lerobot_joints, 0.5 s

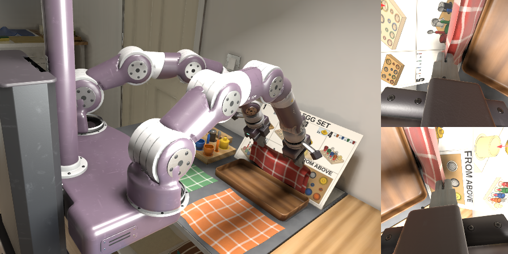R joints -2 53 20 59 -5 13 -84, 703 -171 941, 57 0 -82, 82 0 57, 2. L joints -20 62 16 47 -29 25 -46, 701 -2 942, 57 0 -82, -82 -1 -57, 2. Torso joints 752. Base. Camera -264 -609 1474, 62 66 -42, 76 -64 11
{"right_j1.pos": -2.0, "right_j2.pos": 53.3, "right_j3.pos": 20.1, "right_j4.pos": 58.8, "right_j5.pos": -5.0, "right_j6.pos": 13.1, "right_j7.pos": -83.7, "right_grip.pos": 2, "left_j1.pos": -20.4, "left_j2.pos": 61.6, "left_j3.pos": 15.7, "left_j4.pos": 47.2, "left_j5.pos": -28.6, "left_j6.pos": 24.9, "left_j7.pos": -46.4, "left_grip.pos": 2, "t1.pos": 751.6, "forward.pos": 0.0, "left.pos": 0.0, "turn_left.pos": 0.0}

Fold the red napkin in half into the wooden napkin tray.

{"right_j1.pos": -2.0, "right_j2.pos": 52.3, "right_j3.pos": 22.3, "right_j4.pos": 60.8, "right_j5.pos": -6.9, "right_j6.pos": 9.8, "right_j7.pos": -81.8, "right_grip.pos": 2, "left_j1.pos": -20.8, "left_j2.pos": 59.9, "left_j3.pos": 19.2, "left_j4.pos": 48.6, "left_j5.pos": -32.9, "left_j6.pos": 22.3, "left_j7.pos": -41.5, "left_grip.pos": 2, "t1.pos": 751.6, "forward.pos": 0.0, "left.pos": 0.0, "turn_left.pos": 0.0}
